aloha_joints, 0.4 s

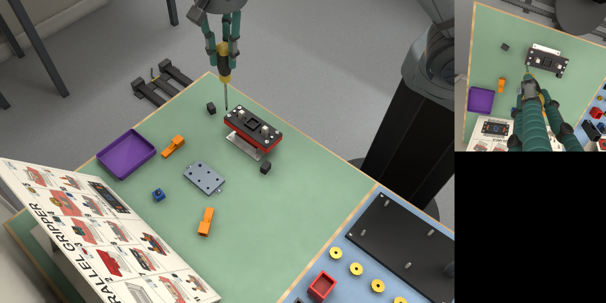R joints -1 66 33 75 -25 85 32, 397 -375 252, 0 0 -100, -86 51 0, 31. Torso joints 751. Base. Camera 840 80 809, -40 -41 -82, -69 73 -3
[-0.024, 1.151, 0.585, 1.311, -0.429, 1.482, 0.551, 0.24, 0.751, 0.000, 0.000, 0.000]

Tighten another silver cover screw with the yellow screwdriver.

[0.080, 1.049, 0.545, 1.378, -0.407, 1.444, -0.377, 0.17, 0.753, 0.000, 0.000, 0.000]
